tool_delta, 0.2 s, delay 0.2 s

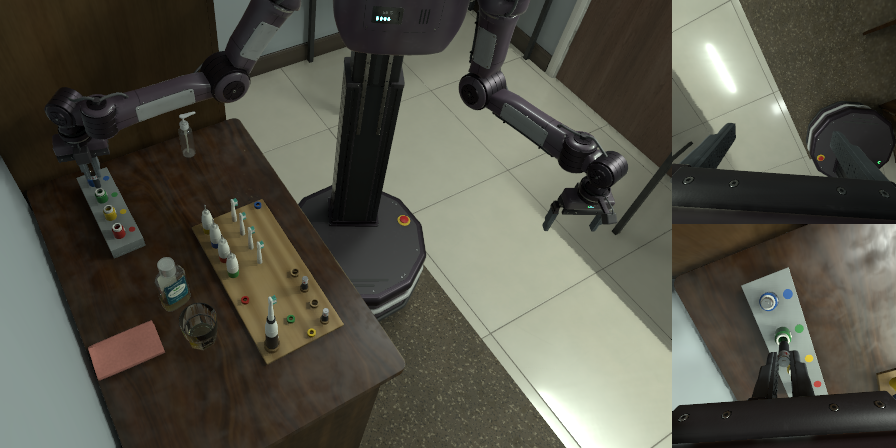R -507 1119 946, 1 100 0, 96 -1 30, 13. L 660 1149 869, 0 100 0, -100 0 -4, 110. Base. Camera 1256, 6 80 59, 100 -7 0

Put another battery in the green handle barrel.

R501497510501500501487 L500500500500500500500 B500500500
